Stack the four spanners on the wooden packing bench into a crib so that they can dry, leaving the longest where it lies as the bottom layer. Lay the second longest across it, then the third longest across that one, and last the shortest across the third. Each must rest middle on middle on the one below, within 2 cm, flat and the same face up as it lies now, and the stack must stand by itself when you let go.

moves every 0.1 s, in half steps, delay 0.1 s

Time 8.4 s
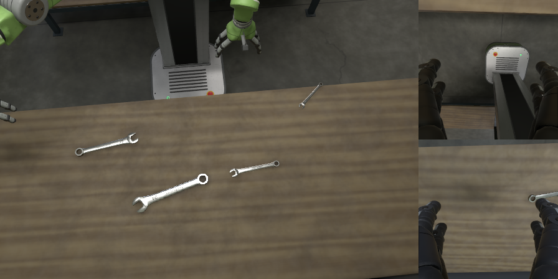C573 R336724334500600500600500510126t518426647i518574647m482574647r482426647e378676397 L527749410500600500400500490126t518574647i518426647m482426647r482574647e519713482

R503498503 L503500503
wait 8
R503496503 L500498500t500499500i500501500m500501500r500499500
R503486503497500500500 L491498495t500494500i500506500m500506500r500494500
R501474504493500501500 L480500488t500488500i500512500m500512500r500488500
R500456503487500500500 L461500475t500488500i500512500m500512500r500488500
R497438503483500498500 L444500463t500491500i500511500m500511500r500489500
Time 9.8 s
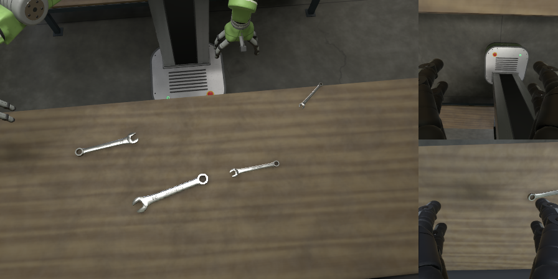C573 R335722334500600498600500510126t518426647i518574647m482574647r482426647e378676398 L525749408500600500400500490120t518568647i518432647m482432647r482568647e519713480

R496418501476500496500 L427498452t500494500i500511500m500511500r500489500
R497410503473500496500 L416498445t500495500i500511500m500511500r500489500
R495410504475500498500 L410498442t500495500i500511500m500511500r500489500
R495418504477500498500 L410498442t500494500i500511498m500511498r500489498
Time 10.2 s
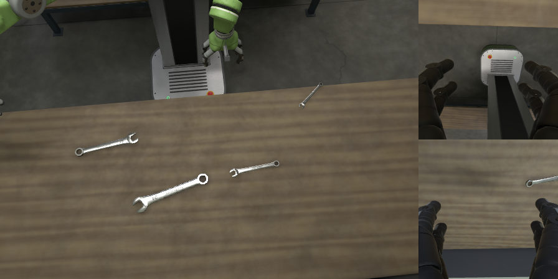C573 R334707333501598483600500510126t518426647i518574647m482574647r482426647e376674402 L511749399501600501401501490095t518557647i518446647m482446647r482554647e519714470

R497432503480500498500 L412498440t500493500i500511494m500511494r500489494
R500444503483500498500 L412498440t500492500i500512489m500512489r500488489
R501460504489500499500 L416498442t500491499i500513486m500513486r500487486
R501474504493500498500 L424496449t500491495i500511489m500511489r500489489e463494437
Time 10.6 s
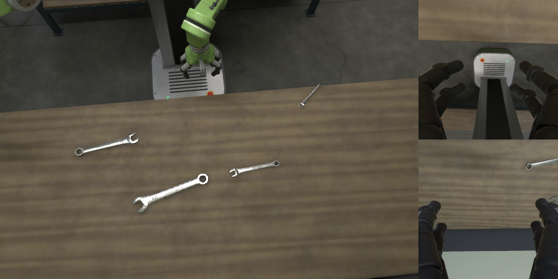C573 R333693333502595469600501510126t518426647i518574647m482574647r482426647e374671405 L492749386501600501400501490073t518549647i518461642m482461642r482539642e514714455

Re496498501 L436496457t500491492i500510494m500510494r500490494e469486453
Re497502497 L449498467t500491488i500503498m500503498r500497498e475486464
Re497506497 L465498480t500488488i500504499m500504499r500496499e482492476
Re497504497 L480498488t500490492i500503500m500503500r500497500e489496483
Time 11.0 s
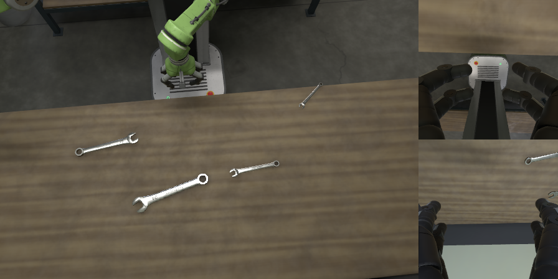C573 R333690333503594466600500509126t518426647i518574647m482574647r482426647e374671406 L478749377501600501400501490049t518537639i518473631m482473631r482527631e507711444

L492498494t500491496i500503500m500503500r500497500
Lt500502502i500504499m500504499r500496499
Lt500494497i500513495m500513495r500487495
Lt500499498i500502499m500502499r500497499
